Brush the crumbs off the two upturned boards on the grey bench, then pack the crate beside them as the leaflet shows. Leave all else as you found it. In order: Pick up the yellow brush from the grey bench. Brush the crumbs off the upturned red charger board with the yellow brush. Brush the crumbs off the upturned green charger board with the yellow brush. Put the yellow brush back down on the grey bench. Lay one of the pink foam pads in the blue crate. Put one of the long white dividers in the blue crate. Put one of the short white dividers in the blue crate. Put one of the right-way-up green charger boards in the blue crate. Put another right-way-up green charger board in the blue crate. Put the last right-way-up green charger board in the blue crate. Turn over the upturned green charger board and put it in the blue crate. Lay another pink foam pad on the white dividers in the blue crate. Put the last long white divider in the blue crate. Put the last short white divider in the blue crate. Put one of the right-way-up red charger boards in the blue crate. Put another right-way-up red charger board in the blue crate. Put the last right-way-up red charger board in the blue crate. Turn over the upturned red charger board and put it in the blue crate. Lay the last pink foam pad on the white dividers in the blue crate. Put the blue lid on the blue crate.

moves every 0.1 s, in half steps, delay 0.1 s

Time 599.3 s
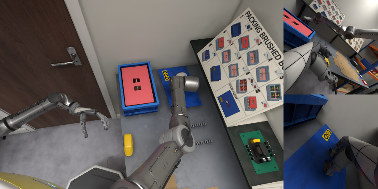C561 R556731397515599505479498598012t516528622i519563624m507548570r489545562e529657290 L442701314538521410408500462081t511497634i525401636m506400636r489400632e327684300

Rt501509498i502491496m500500498r500501499
Rt501509498
Rt501509498
R497492498t500509498
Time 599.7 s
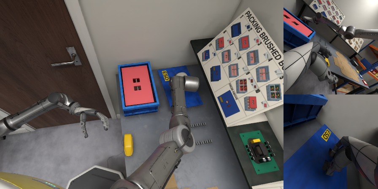C561 R556731397515599505479498598012t516528622i519563624m507548568r489546561e529657290 L442701314538521410408500462081t511497634i525401636m506400636r489400632e327684300

R491472496500502500500t501509498
R483446496
R476420493
R471402493500502500500
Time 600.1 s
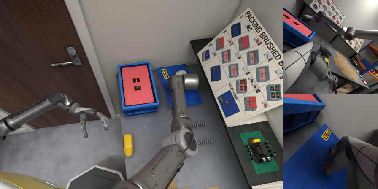C561 R553722397515599505480498598012t516528622i519563624m507548568r489546561e533658285 L442701314538521410408500462081t511497634i525401636m506400636r489400632e327684300

R465398491
R457402493
R433426492499502502500
R412452487
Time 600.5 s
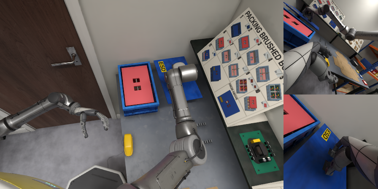C561 R544703395516599505482498598012t516528622i519563624m507548568r489546561e538657280 L442701314538521410408500462081t511497634i525401636m506400636r489400632e327684300

R396478483
R391492483498502499500
R391500483
R390500484499502502500
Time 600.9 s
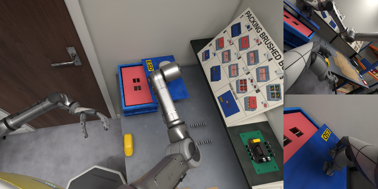C561 R523701392516599504484498599012t516528622i519563624m507548568r489546561e533663279 L442701314538521410408500462081t511497634i525401636m506400636r489400632e327684300

R391500483
R394500482500502500500
R400498484
R409500485
